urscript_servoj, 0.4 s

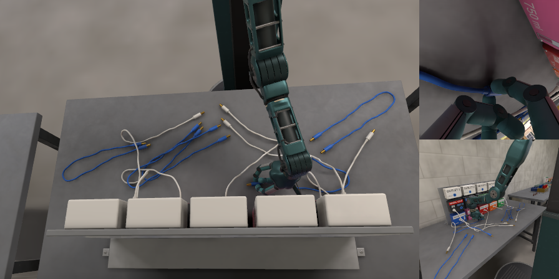R joints -14 23 57 1 -79 96, 496 8 773, 8 -63 -77, 10 -77 63, 21, tips 0 29 106, 10 6 151, -13 7 153. Torso joints 745. Base. Camera 685 -52 1799, -33 -10 -94, 2 99 -11
servoj([-0.2389, 0.3987, 0.9904, 0.0135, -1.3847, 1.6805])
rq_move(219)
set_thumb([0.000, 0.029, 0.106])
set_index([0.010, 0.006, 0.151])
set_middle([-0.013, 0.007, 0.153])
set_torso([0.745])
set_base([0.000, 0.000, 0.0000])

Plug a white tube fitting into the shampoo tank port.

servoj([-0.2385, 0.3604, 1.2663, 0.0136, -1.6221, 1.6828])
rq_move(245)
set_index([-0.009, -0.005, 0.138])
set_middle([0.008, -0.004, 0.140])
